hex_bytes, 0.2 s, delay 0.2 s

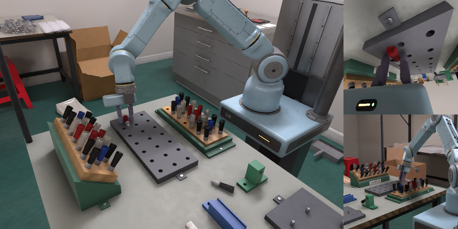R -130 470 718, 11 95 -29, 93 0 36, 25. Base. Camera 1307, 2 53 85, 100 -3 0

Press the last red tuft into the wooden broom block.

80080180080B7FF818FFA800800800
